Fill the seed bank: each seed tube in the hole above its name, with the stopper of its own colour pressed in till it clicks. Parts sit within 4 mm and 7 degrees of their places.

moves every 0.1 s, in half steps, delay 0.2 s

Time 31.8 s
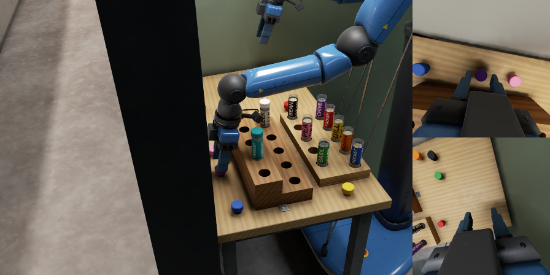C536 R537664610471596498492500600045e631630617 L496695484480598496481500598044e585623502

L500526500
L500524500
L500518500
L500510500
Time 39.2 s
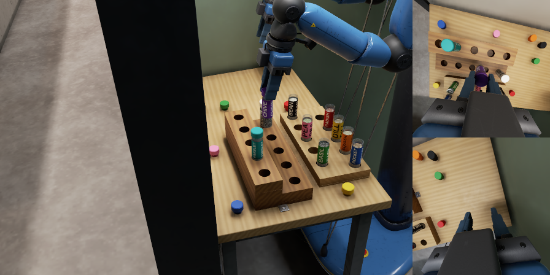C536 R537664610471596498492500600045e631630617 L526652497479598498481498598029e606632507

L471524476
L486528487
L495522496
L500512500
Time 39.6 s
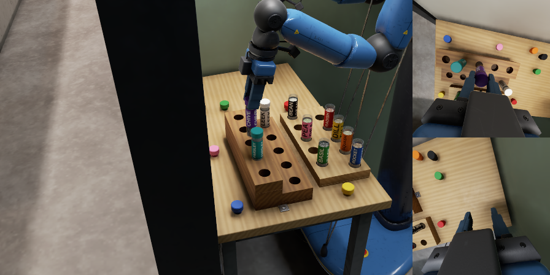C536 R537664610471596498492500600045e631630617 L517655490479598498481498598029e602630505

L502506501
hold
hold
hold
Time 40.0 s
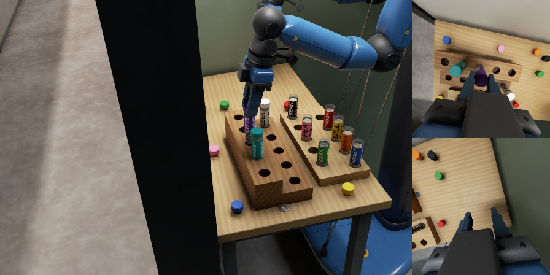C536 R537664610471596498492500600045e631630617 L517657490479598497481498598029e602631505

L502504501
L501508503497500501500
L501512503
L500516500500500500500
L500524500
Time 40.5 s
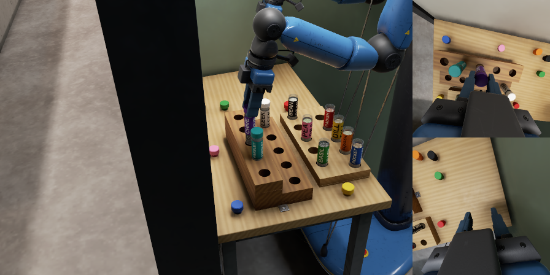C536 R537664610471596498492500600045e631630617 L517659490478598496481499598029e604631506

L500530500
L500526500
L500520500
L502510501
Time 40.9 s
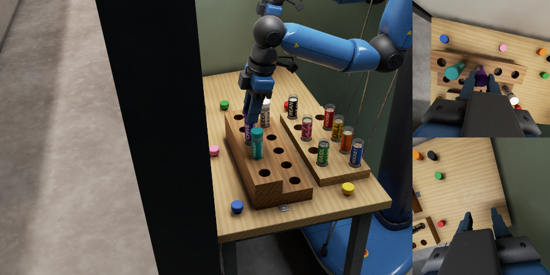C536 R537664610471596498492500600045e631630617 L517664490478598497481499598029e605631506

hold
hold
hold
L500502500500500500515
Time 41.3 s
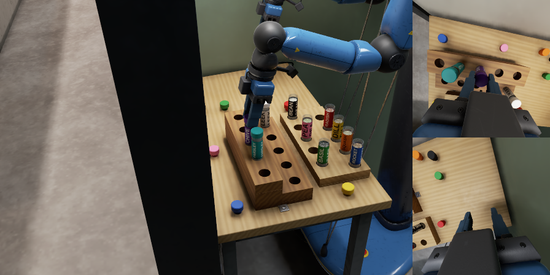C536 R537664610471596498492500600045e631630617 L517666490478597496481499598029e606632506

hold
hold
hold
hold
L500498500
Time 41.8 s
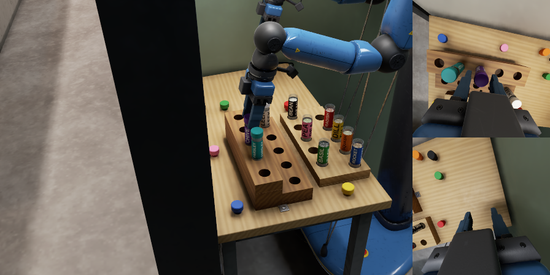C536 R537664610471596498492500600045e631630617 L517666490478597496481499598044e606632506

L500490500
L500478500
L497464501
L496450500
L482450501
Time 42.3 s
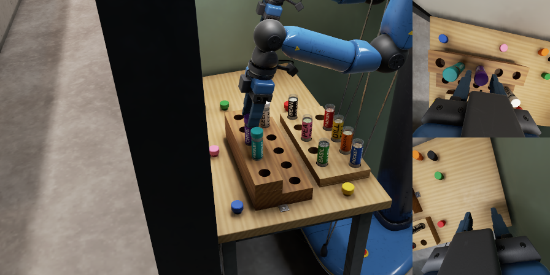C536 R537664610471596498492500600045e631630617 L517664490478597496481499598044e605631506

L463466504501500498500
L455492509
L454518510
L456544516
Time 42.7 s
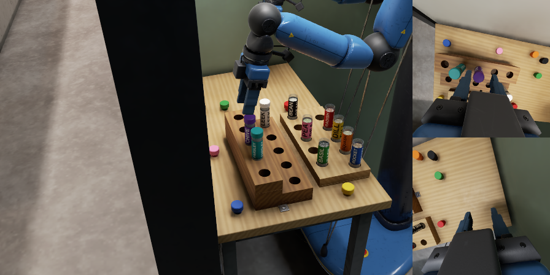C536 R537664610471596498492500600045e631630617 L513655491478598497481499598044e598629505

L456566520498500499500
L459580524
L461584529500500500500
L463586534
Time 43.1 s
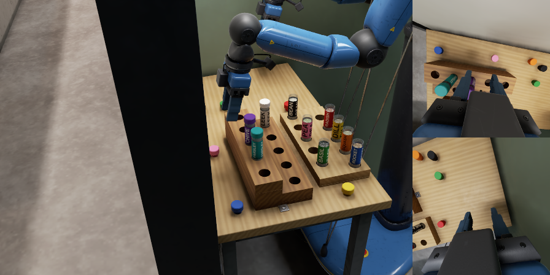C536 R537664610471596498492500600045e631630617 L502666495480598496481500598044e591626506

L467586536
L473578536500500500500
L479564532
L488548523
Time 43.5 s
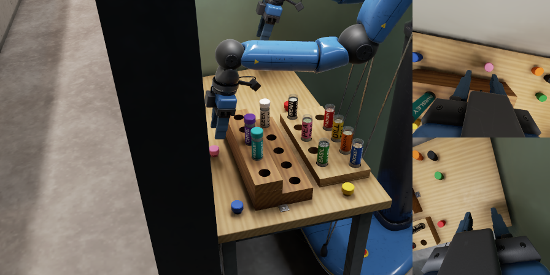C536 R537664610471596498492500600045e631630617 L494685502480598496481500598044e584623508

L498530510
L499516502
L500508500
L500504500
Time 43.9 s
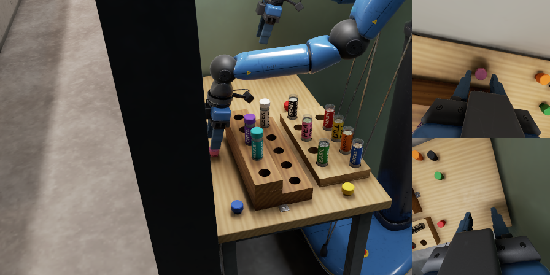C536 R537664610471596498492500600045e631630617 L492694506481598496481500598044e582622509

hold
hold
hold
L502510501
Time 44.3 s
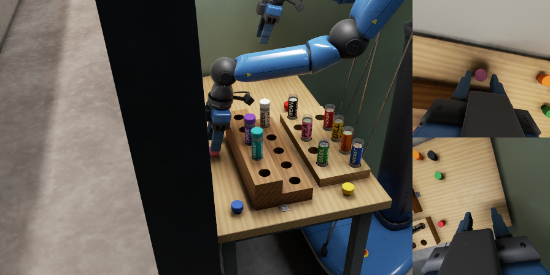C536 R537664610471596498492500600045e631630617 L491695506480598496481500598044e581622509

L502522501
L500526500
L500524500
L500518500
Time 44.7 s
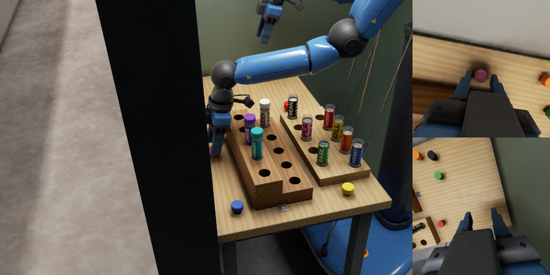C536 R537664610471596498492500600045e631630617 L492699506480598496481500598044e580621509

L500510500
L500504500
hold
hold
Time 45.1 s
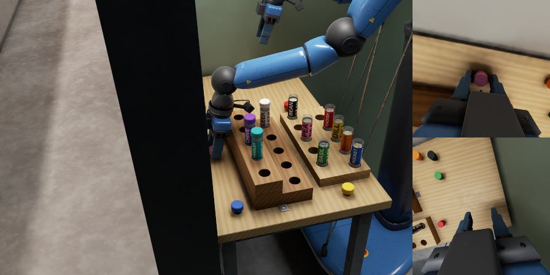C536 R537664610471596498492500600045e631630617 L492702506480598496481500598044e580620509

L500500500500500500476
hold
hold
hold
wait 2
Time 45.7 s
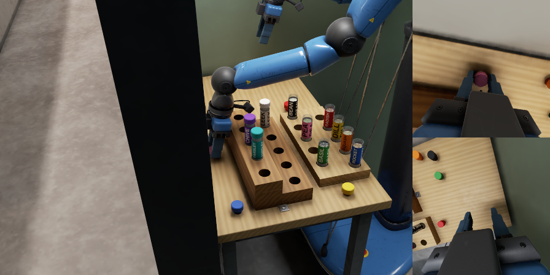C536 R537664610471596498492500600045e631630617 L491702506480598496481500598030e579620509

L500496500
L500484500
L503468499
L506444501
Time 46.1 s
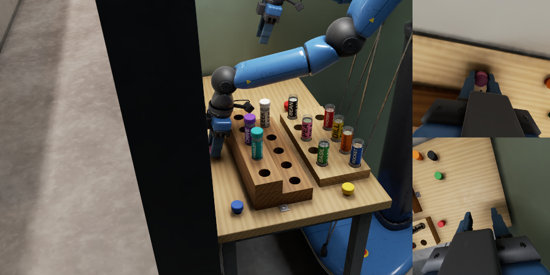C536 R537664610471596498492500600045e631630617 L491701506480598496481500598029e580621509

L513424501
L519422502
L525432502
L536448503
